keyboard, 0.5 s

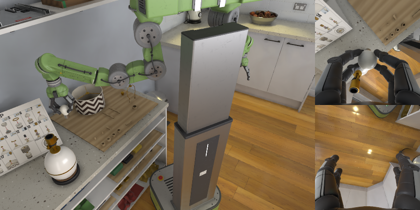R 553 796 1358, 0 100 0, -94 0 34, 126, tips 18 -74 147, 18 74 147, -18 74 147, -18 -74 147. L -485 668 850, 0 100 1, 98 0 18, 25, tips 18 21 146, 18 -20 146, -18 -21 146, -18 21 146. Base. Camera 1734, -2 61 79, 100 3 0

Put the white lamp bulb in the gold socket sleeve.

R> s1 L> a14 r39 s117 q36 x15
